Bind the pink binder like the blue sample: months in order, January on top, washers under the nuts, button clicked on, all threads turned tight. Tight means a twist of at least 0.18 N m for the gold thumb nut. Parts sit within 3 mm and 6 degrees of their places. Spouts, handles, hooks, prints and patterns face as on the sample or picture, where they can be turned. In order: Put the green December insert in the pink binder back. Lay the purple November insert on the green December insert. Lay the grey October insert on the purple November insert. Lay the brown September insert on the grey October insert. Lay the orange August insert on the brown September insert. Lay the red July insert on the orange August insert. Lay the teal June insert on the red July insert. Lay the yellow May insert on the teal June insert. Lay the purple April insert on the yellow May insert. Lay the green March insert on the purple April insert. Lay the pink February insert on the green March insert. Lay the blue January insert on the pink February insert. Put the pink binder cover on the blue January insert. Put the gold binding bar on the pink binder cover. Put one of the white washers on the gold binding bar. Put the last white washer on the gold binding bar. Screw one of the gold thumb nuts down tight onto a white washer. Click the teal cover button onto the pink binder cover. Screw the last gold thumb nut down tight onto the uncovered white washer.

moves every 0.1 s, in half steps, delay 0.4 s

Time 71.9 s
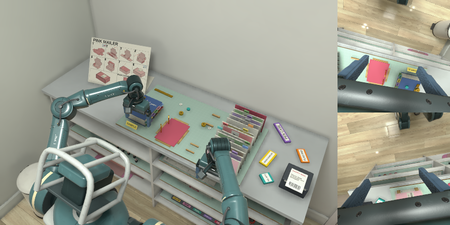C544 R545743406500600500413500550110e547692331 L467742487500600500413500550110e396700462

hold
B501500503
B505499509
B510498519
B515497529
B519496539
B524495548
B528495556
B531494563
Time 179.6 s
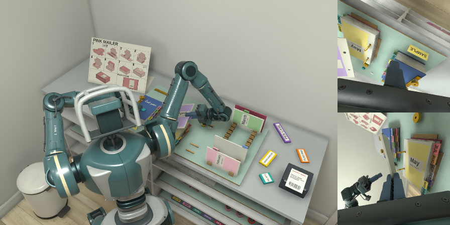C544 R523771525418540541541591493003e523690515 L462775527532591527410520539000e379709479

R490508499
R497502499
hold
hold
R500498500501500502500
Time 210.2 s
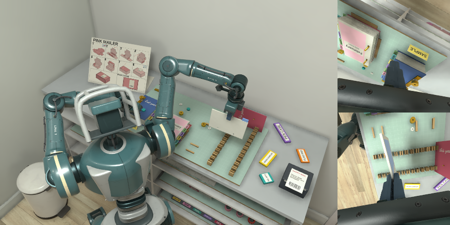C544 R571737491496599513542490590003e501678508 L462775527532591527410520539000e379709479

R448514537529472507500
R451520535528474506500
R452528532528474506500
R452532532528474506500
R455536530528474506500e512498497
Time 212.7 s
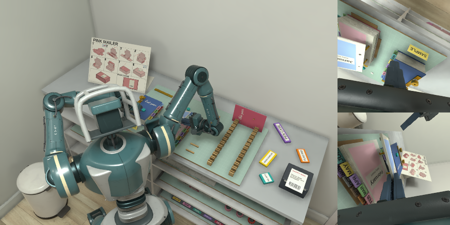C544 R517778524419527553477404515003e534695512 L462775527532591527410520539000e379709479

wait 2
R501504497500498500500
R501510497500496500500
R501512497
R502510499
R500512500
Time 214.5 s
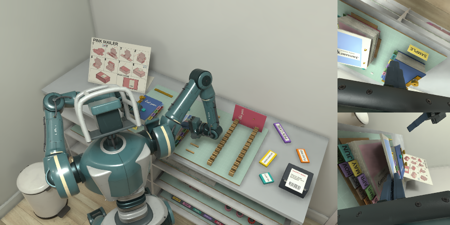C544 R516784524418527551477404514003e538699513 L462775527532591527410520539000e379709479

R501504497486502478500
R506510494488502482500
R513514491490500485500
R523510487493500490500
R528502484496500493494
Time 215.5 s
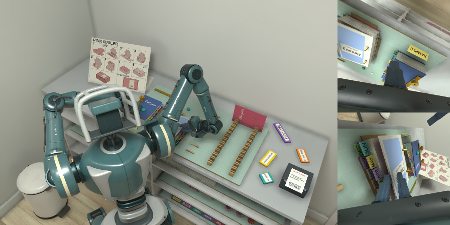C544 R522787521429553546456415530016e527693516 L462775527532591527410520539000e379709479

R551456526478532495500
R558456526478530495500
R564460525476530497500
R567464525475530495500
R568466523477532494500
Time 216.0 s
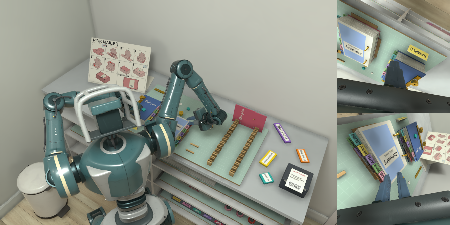C544 R533776527443565550461425553016e513688517 L462775527532591527410520539000e379709479

R569470521478532495500
R571476518478532495500
R570480516476530497500
R572482515477530494500
R572484515477532494500
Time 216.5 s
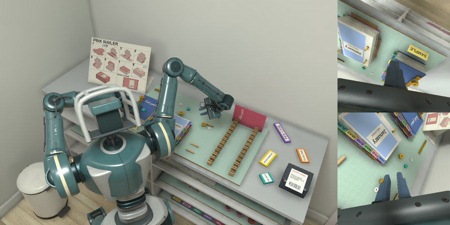C544 R550766533460578548477441577016e506690521 L462775527532591527410520539000e379709479

R573488512478532495500e519522514
R573490512478530495500e528522513
R574492511477530494500e530528513
R574496511477532494500e532532512
R573498509478532495500
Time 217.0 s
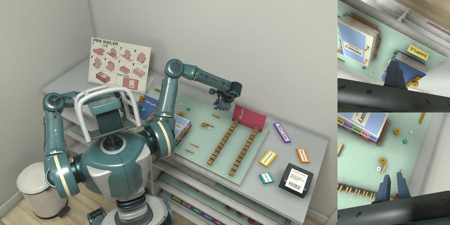C544 R569762537476589539498460591016e509696526 L462775527532591527410520539000e379709479

R573500509478530495500
R574504511477530494500
R576508510477532494500
R575512508477532494500
R571516510478530495500
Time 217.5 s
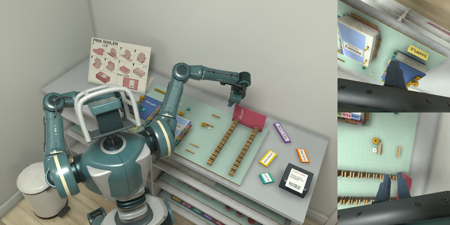C544 R588760540489597524523479595016e519705529 L462775527532591527410520539000e379709479

R567516511481526496500
R550512507485520495500
R531508504491514497500
R514502503
hold
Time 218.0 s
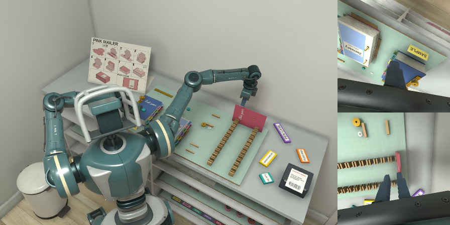C544 R607764543498600504547497588016e535717527 L462775527532591527410520539000e379709479

hold
hold
R506514498
R513530491
R520548487e514516496
R520558487e514518496
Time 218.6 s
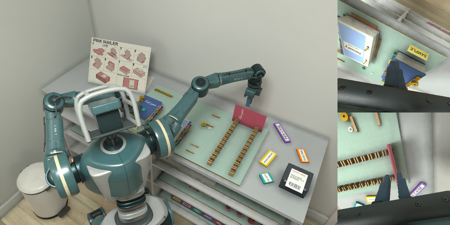C544 R612765544499600500553500585016e540720525 L462775527532591527410520539000e379709479

R515554490
R510540493
R503520498
hold
R500500500
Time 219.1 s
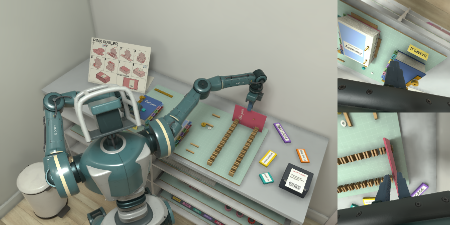C544 R615775542499600500553500585016e543724524 L462775527532591527410520539000e379708479

R500500500499500498484
hold
hold
hold
hold
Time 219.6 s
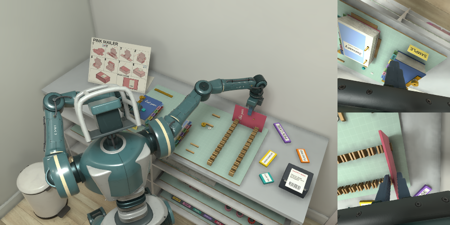C544 R616779541500600500553500585016e543725524 L462775527532591527410520539000e379708479

hold
R495478503
R488456508
R479440509499502503500
R474436508499504506500
R461452499496510512500
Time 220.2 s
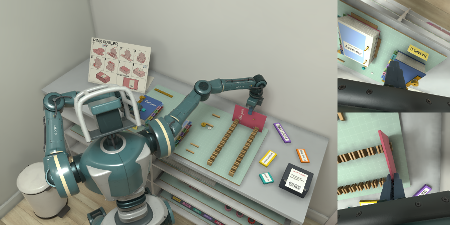C544 R616779541500600500553500585003e542725524 L462775527532591527410520539000e379708479

R448472494496518519500e485478503
R438484486495524525500e482480505
R431484486494526528500e480480506
R425488485494526530500e475472502
R424490486494526530500e474462498
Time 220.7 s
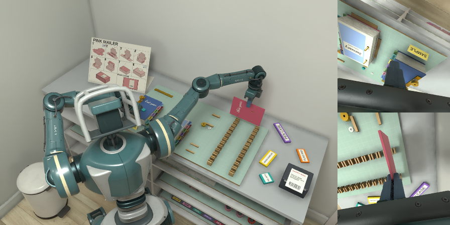C544 R609765542494600498557505582003e539719525 L462775527532591527410520539000e379709479

R422494484494528530500e472456494
R421496485493528529500e475452490
R421498485493526529500e476450485
R424500486493526529500e481452479
R426504486494526530500e486458478
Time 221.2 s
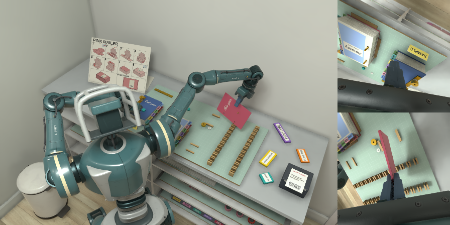C544 R590762538469595498571525566003e533711525 L462775527532591527410520539000e379709479

R429506487495528529500e488464479
R429506487495528529500e490468481
R430508489493526529500e488476486
R430510489493526529500e487484494
R431512490493526529500e492482488
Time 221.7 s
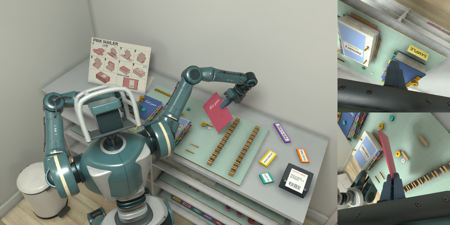C544 R570763534445583503575548545003e527699520 L462775527532591527410520539000e379709479

R431512490495528529500e500476478
R433514489495526529500e501482483
R433516489493526529500e499492491
R433518489493526529500
R435520488493528529500
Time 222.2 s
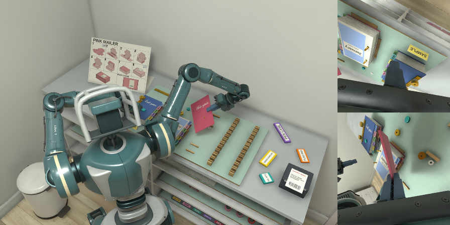C544 R551766530427567515568569523003e525693516 L462775527532591527410520539000e379709479

R436520490494528528500
R436522490494526528500
R436524490495526529500
R440526489494526528500e528514496
R447524492493524526500e532514494
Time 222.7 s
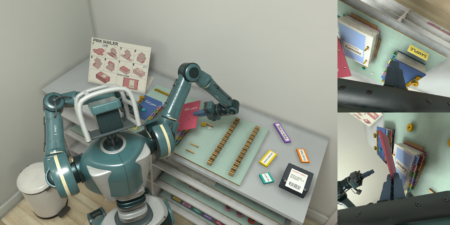C544 R534771527418548531551586502003e525692516 L462775527532591527410520539000e379709479

R460516493494518520500e524514496
R473510496497512514500
R487504499
R496502501
hold
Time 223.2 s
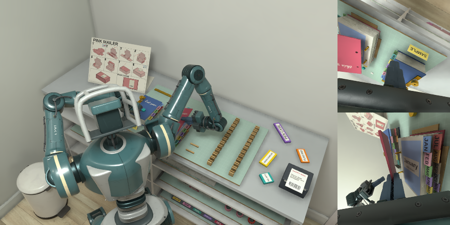C544 R518777525418529549527596488003e531695515 L462775527532591527410520539000e379709479

hold
hold
R503506498
R503510498500502500500
R502512499
R500510500
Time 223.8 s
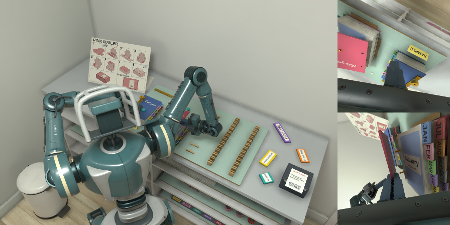C544 R515778524418526551523596486003e532696515 L462775527532591527410520539000e379709479

R500512500
R500514500
R500514500
R500508500
R500504500
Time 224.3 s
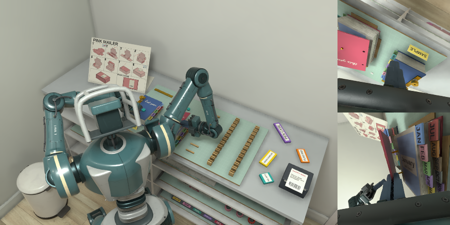C544 R516781524419527552523596486003e535699515 L462775527532591527410520539000e379709479

hold
hold
hold
R500504500499500498519
R500506500498500497500
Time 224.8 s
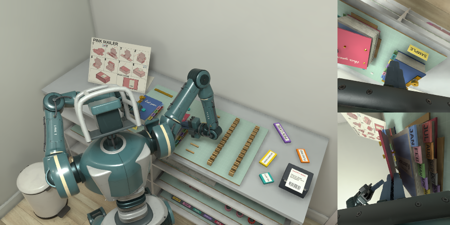C544 R516783524419527552523596486003e536700516 L462775527532591527410520539000e379709479

R499506498493500490500
R499504498489500483500
R501502497486500478500
R501502497487500480500
R504508495489498483500
R512514492490498488500
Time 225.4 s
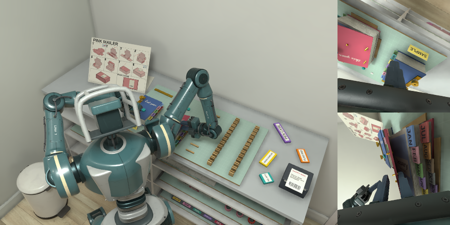C544 R516784524421535551530594482022e532698517 L462775527532591527410520539000e379709479

R519512490492500491500
R522504486496500493500
R520500487497500495500
R517500489
R510500493
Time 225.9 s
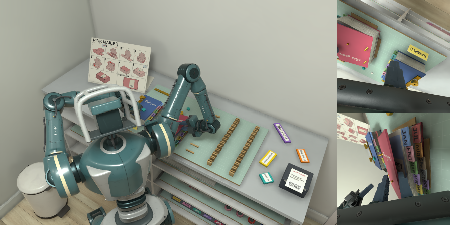C544 R518787522427550546543586473022e525695519 L462775527532591527410520539000e379709479

hold
hold
hold
R500496507502496496504 L486496493498498501500
R503492515502492492500 L467492483495494503500
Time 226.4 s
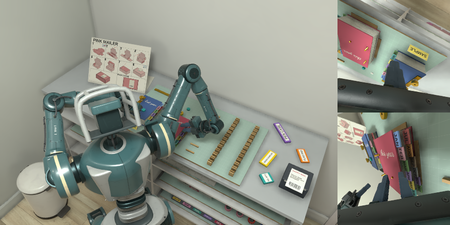C544 R522787520428553545545585472022e525696519 L462775527532591527410520539000e379709479

R506482527503482486500 L440486470492488506500
R510476537502476482500 L416482457488484508500
R513474544505472478500 L402482450485480510500e434466455
R512476547503470476500 L395486447484480513500e435468449
R514478551505470475500e452484500 L394494445484480513500e435476449
R514480553506470477500 L392500444483478511500e434484447
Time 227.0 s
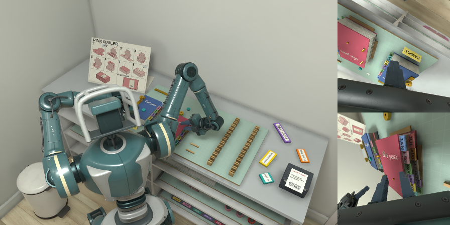C544 R523784524428557540553582478026e517692520 L453773522528593525407519533000e370705474

R514482553506470477500 L392504444483478511500e437490444
R516486554503470476500 L393506446484478513500e438494443
R517488556503470476500 L393508443484478513500e442498440
R517490556506470477500 L393508443483478511500e443502439
R516494557506470477500 L395510447483480511500e447506437
